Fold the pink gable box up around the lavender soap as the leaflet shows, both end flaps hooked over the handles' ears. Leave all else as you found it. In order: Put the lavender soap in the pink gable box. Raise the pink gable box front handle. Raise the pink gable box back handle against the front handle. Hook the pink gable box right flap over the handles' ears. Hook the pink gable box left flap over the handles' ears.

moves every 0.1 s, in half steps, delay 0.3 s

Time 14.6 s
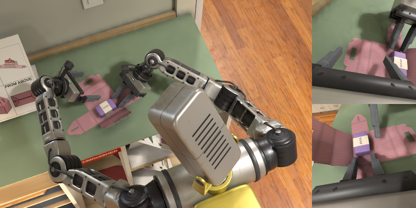C564 R454893444436563456443499582033e551868433 L430890459560571538557496418110e419860370

L505510494
L504502496
L501500499
L501494499
L501492499
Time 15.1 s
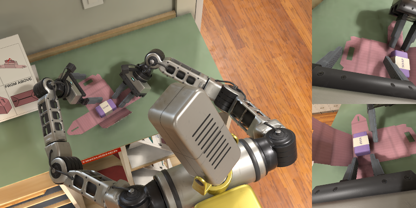C564 R454893444436563456443499582033e551868433 L431893458560570537556496417110e419862369

L499500501
L497508506
L499510504
L500504500497500500500
L500486497489500495500
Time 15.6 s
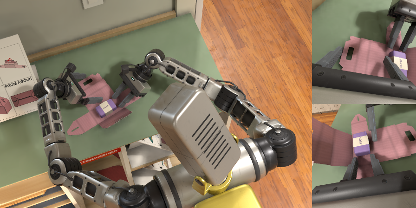C564 R454893444436563456443499582033e551868433 L431892458560571538556496418110e419862369

L500466497480500486500
L501456499471500481500
L503456497471500481500
L504472498481500488500
hold
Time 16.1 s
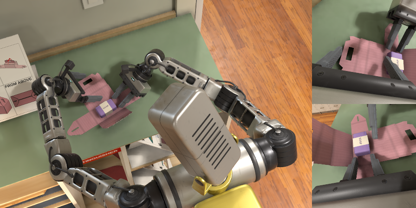C564 R454893444436563456443499582033e551868433 L431889458563570532556487418110e420859372

hold
hold
L497480489497500497500
L494458475491498495500
L496442460490498493500
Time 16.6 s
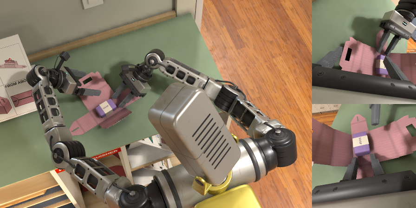C564 R454893444436563456443499582033e551868433 L432883457570568523554471421110e422852379

L507438452490500493500
L524446443497500497500
L539460435506500503500e470532427
L547476427513500507500
L552490422514502508500
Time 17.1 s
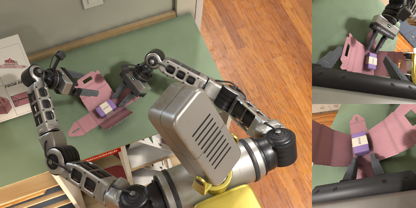C564 R454893444436563456443499582033e551868433 L432872449572566520554464424110e417851373

L548502432514502508500
L537510447514500508500
L530514457512500508500
L527514460513502510500
L520522470519502512500
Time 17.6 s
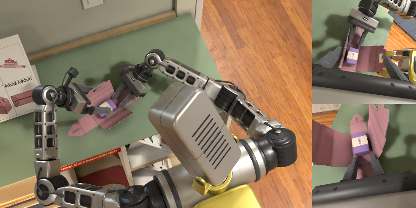C564 R454893443436563456443499582033e551868433 L444866431567569527556476421110e410858351

L511530486524502515500
L488522519517500511500
L466508550507500504465
L457502566
L458504565500500500460
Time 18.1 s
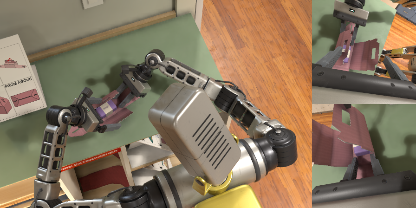C564 R454893443436563456443499582033e551868433 L451870421559571538557496418110e408859335

L470504543500500500490
L486508517499500501490
L496510504500500500490
L499512501500500500490
L499512501500500500460
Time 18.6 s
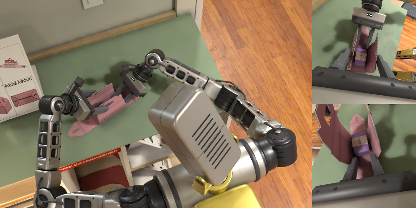C564 R454893444436563456443499582033e551868433 L442871435558571540557500418067e410861346

L499510501500500500490
L499508501500498500480
R503524500 L499510501
R503518500 L497512503
R503512500 L499510501
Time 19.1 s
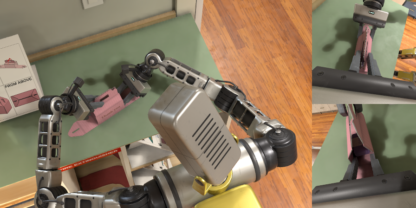C564 R454893444436563456443499582033e551868433 L442873435558571540557500418020e410861346

R503506500 L500518500
R504500501500500497490 L500526500
R527488518499500499490e517506505 L500530500
R556476539497500503490 L500530500499502499500
R574480550497500506500
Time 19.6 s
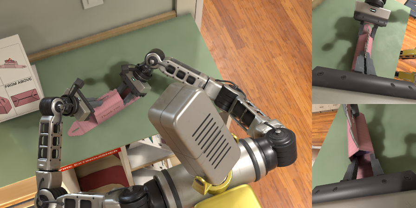C564 R454893444437564456443500582033e552868433 L442876435557571541558500418003e410862345

R576492553497500506500 L500512500
R575504552496500504500
R572508549496498504500
R559512539496498504500 L497504497504500493500
R542514529497500503500 L494500495508500486500
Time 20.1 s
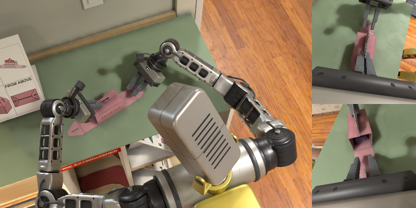C564 R468890453435561455443500582017e562869436 L441880435558571541557500418003e411864344

R517510514499500501500 L493500493509500484500
R499504501 L493500493508500486500
R481500488 L494502497505500491500
R470496480
R471486481 L501506501497500503500
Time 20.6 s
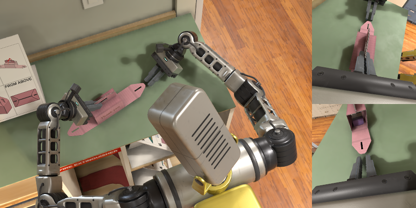C564 R482892462433558453443500582012e569870438 L440879434563564544557500418003e411865341

R481474488 L506508503493500507500
R476458485503500497500 L507510504490500510500
R461446474503500494500 L507510504490500513500
R448446465504500493500 L506510503493500510500
R444456461505500491500 L504508501495500506500
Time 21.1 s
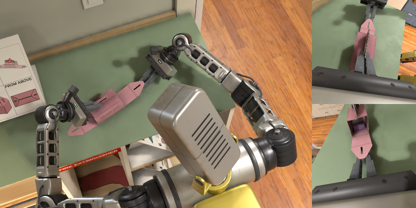C564 R476889459433558453443500582012e567869438 L440879434563563545557500418003e411865341

R444470461505500494500 L501506501496500504500
R450482466504500496500e457488490 L501506501
R470494480
R487498493
hold
